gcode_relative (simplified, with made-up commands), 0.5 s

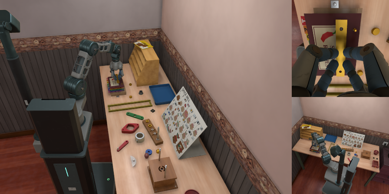R 594 -241 117, 0 0 -100, -55 -84 0, 19, tips 0 -18 158, 21 0 157, 0 20 158, -19 0 158. Base. Camera -1056 -432 1184, 79 -2 -61, -2 -100 1

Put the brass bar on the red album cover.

G91 G1 X1.9 Y-27.2 Z-10.0 A0.0 B0.1 C0.7 S4.6
